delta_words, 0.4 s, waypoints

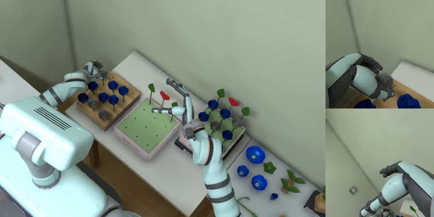R 99 947 562, -90 10 42, 41 -12 90, 81, tips 13 -10 103, 18 89 104, 3 90 105. L -112 1392 925, 63 74 23, 34 0 -94, 49, tips 13 -8 105, 18 -70 105, 3 -70 105. Base. Camera 1537, 9 87 48, 99 -10 0

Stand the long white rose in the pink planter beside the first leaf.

R left 1 near 1 tipaway 0 L right 5 down 5 away 2 tipaway 0 close 14t500494500i500508500m500508500 B500500500
